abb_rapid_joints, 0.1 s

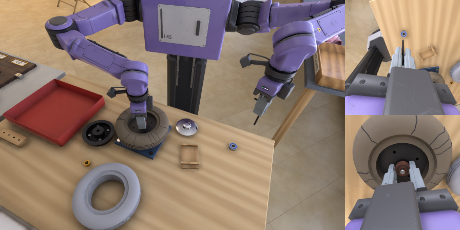R joints 86 35 86 106 -63 -102 -3, 457 -81 88, -1 0 -100, 96 28 -1, 31. L joints 137 67 52 116 -38 -108 132, 441 300 226, 0 0 -100, 82 -57 0, 8. Torso joints 713. Base. Camera 898 123 637, -67 -13 -73, -22 98 2
T_ROB_R: MoveAbsJ [86.0,34.9,86.0,106.0,-62.6,-102.3,-3.1], vmax, fine, tool0;
T_ROB_R: g_MoveTo 30.8;
T_ROB_L: MoveAbsJ [137.1,67.1,51.9,115.6,-37.8,-107.8,132.1], vmax, fine, tool0;
T_ROB_L: g_MoveTo 8.1;
Set_torso [712.7];
Set_base [0.0,0.0,0.0];

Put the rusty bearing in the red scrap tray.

T_ROB_R: MoveAbsJ [82.0,34.7,91.0,105.8,-62.7,-107.5,-40.0], vmax, fine, tool0;
T_ROB_R: g_MoveTo 0.0;
T_ROB_L: MoveAbsJ [137.1,67.2,51.9,115.7,-37.8,-107.8,132.1], vmax, fine, tool0;
T_ROB_L: g_MoveTo 0.0;
Set_base [-0.1,0.0,0.0];
